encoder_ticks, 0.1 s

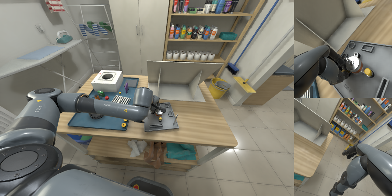R joints 6 81 52 104 -94 111 -172, 380 -419 371, 1 0 -100, 100 0 1, 96, tips 17 -13 122, 29 106 123, 6 107 125, -18 107 121. L joints 54 63 -71 135 34 -77 80, 490 74 44, -1 1 -100, -99 15 1, 4, tips 17 -35 123, 24 -54 124, 6 -58 124, -13 -42 57. Torso joints 595. Base. Head 15 45. Camera 129 20 512, 68 18 -71, 25 -97 0
2119,2969,2639,3226,978,3315,89,96,17,-13,122,29,106,123,6,107,125,-18,107,121,2667,2760,1245,3584,2430,1171,2958,4,17,-35,123,24,-54,124,6,-58,124,-13,-42,57,595,0,0,2048,2214,2563

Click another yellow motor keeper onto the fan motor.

2120,2971,2635,3225,978,3313,89,96,17,-13,122,29,106,124,6,107,125,-18,107,121,2659,2757,1240,3576,2420,1179,2957,0,19,-55,115,23,-46,121,6,-48,120,-13,-42,56,595,0,0,2048,2214,2563
